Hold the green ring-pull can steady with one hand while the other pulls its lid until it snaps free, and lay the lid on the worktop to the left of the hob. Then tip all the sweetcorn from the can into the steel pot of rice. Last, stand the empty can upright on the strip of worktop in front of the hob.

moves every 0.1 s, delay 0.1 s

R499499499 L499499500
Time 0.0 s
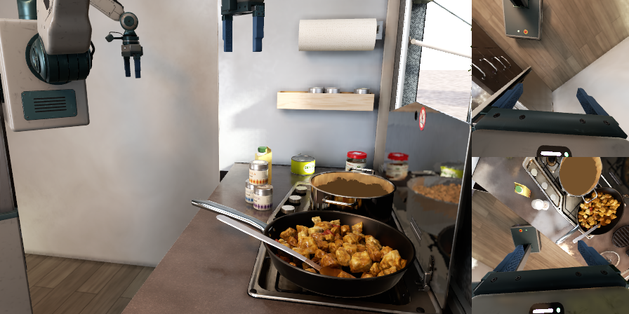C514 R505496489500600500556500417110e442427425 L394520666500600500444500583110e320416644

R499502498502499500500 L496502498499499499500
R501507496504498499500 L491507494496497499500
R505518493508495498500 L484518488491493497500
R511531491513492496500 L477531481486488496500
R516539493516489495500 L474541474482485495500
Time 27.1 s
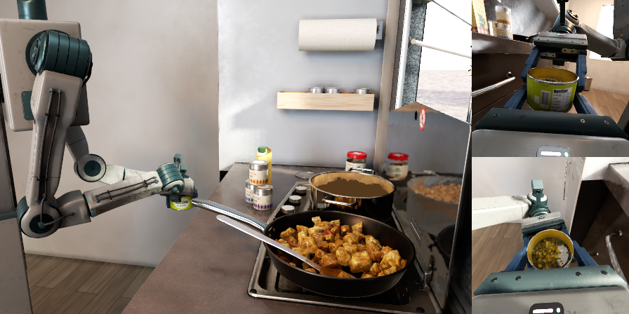C514 R453619577505558582600500494082e373597487 L454624570514500401401499486088e370595586

hold
hold
R499498499
R500495497
R501490494
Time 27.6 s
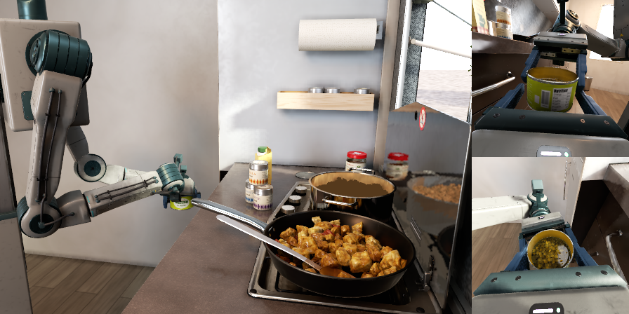C514 R453618577505558582600500494082e373598487 L454624571514500401401499486105e370595586

R504480488500502500500
R509470483500505500500
R516458476500508500500
R523450471500511500500
R531444468500513500500
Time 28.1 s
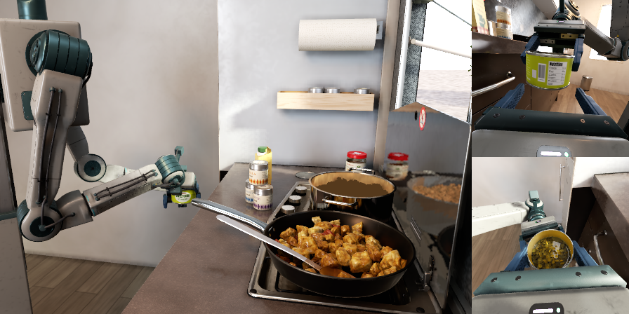C514 R458607570510558581599500487082e377598481 L454624571514500401401500486105e370595586

R536441467500515500500
R539440467500517500500
R541440467501518500500
R542440467501518500500
R543441467501518501500
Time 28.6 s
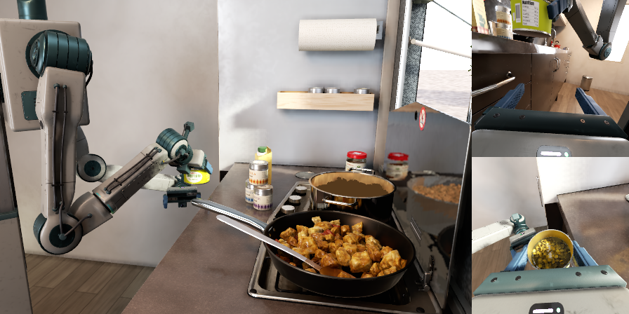C514 R471587559526558577595501468082e393600468 L454624570514500401401499486105e370595586

R544442466500518501500
R545443466500519501500
R546444466500519500500
R547445466500519500500
R549448465500519501500
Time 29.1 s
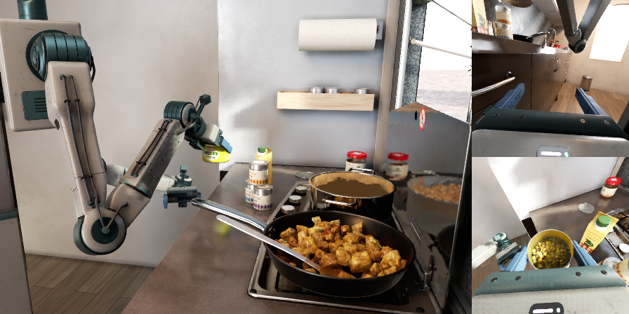C514 R489566545543559569584502446082e425591449 L454624570514500401401499486105e370595586

R552452464501520501500
R556460462501521501500
R560469460501521501500
R564480459500522501500 L499498500
R566490459500522501500
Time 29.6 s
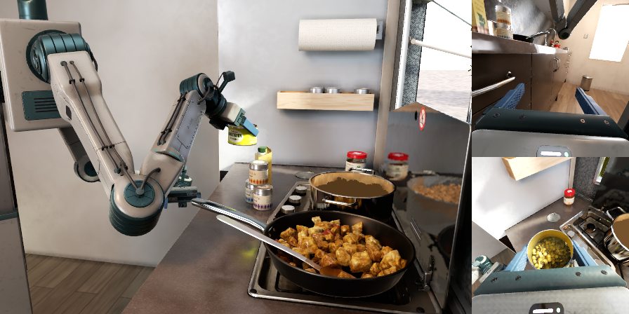C514 R513550529560560554565504424082e454563426 L454624570514500401401499486105e370595586

R567498459501522501500
R567505460501522501500
R567510460501522501500
R567513461501521501500
R565515462501520502500
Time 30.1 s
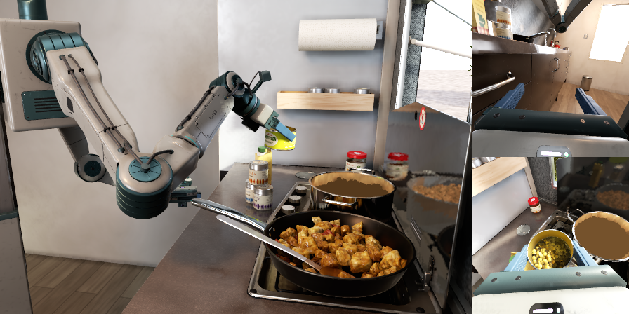C514 R539552513571561535540506409082e459555423 L454624570514500401401499486105e370595586

R562516464502519503500
R554516467503516504500
R545514472504512505500
R531510480504508505500
R520506487504505504500
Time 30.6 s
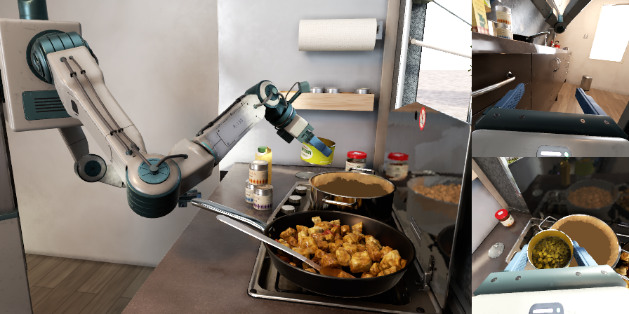C514 R560558501574564523520511403082e462556427 L454624570514500401401499486105e370595586

R509502493
hold
hold
hold
hold
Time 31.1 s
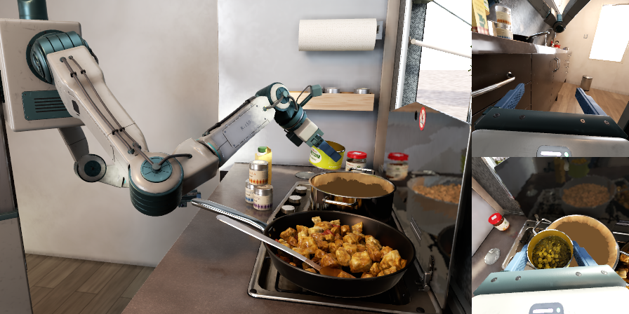C514 R563559499573565523518514403082e463556427 L454624570514500401401499486105e370595586

hold
R498498501
R498498502
hold
hold
